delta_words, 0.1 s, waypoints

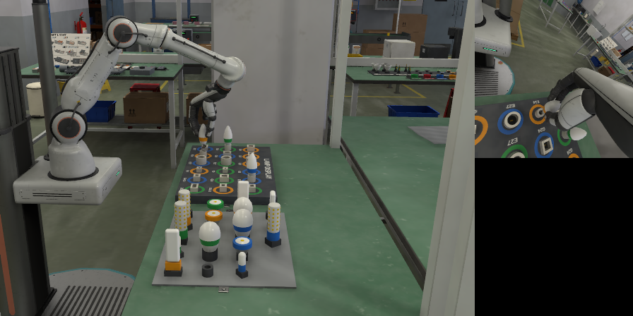R -127 540 1899, 0 100 0, -76 0 65, 27, tips 22 42 176, 33 90 178, 8 90 178, -14 61 79, -31 59 72. Base. Camera 662, 0 32 95, 100 -1 0

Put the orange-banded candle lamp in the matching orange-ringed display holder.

R left 2 near 2 tipaway 0 close 14t501513497i499494499m501494497r500500500l501500500 B500500500
